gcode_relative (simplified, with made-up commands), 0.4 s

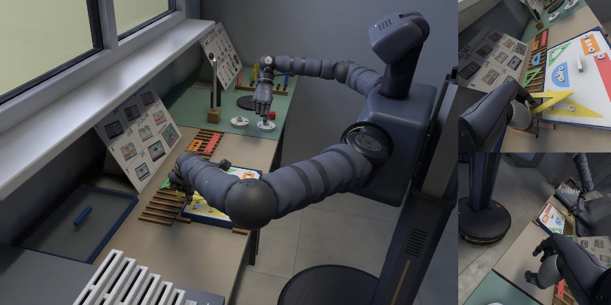R 520 -280 112, 0 0 -100, -34 94 0, 22, tips 15 21 124, 15 72 126, 6 43 74, -10 40 66, -22 39 60. L 519 276 76, 3 -2 -100, -70 71 -4, 2, tips 15 -34 125, 16 -59 125, 7 -44 67, -9 -40 59, -21 -37 55. Base. Camera -28 1054 816, 40 -75 -52, -87 -49 3

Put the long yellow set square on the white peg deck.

T2 G91 G1 X-19.1 Y-10.6 Z-1.6 A-0.2 B-0.4 C-21.9 S0.0
